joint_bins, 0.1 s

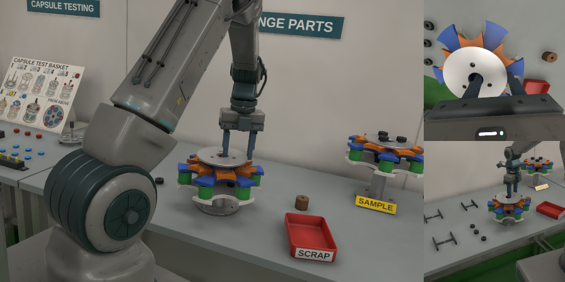R joints 11 32 24 96 -15 54 -19, 585 60 157, 1 1 -100, 61 -79 0, 55. Torso joints 550. Base. Camera -242 -330 476, 83 47 -30, 52 -85 8

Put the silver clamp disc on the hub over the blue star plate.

128 128 128 129 128 127 128 104 128 128 128 128
